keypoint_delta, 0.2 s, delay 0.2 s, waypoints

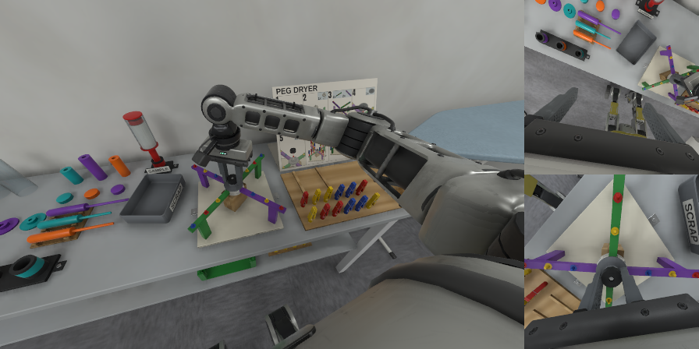R -83 355 342, 0 100 0, -97 0 24, 31. L -372 51 188, 0 100 0, 91 0 41, 110. Base. Head -24 45. Camera 476, 0 71 71, 100 0 0

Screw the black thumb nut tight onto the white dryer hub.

R501502499466499500533500502 L501500501 B501500500
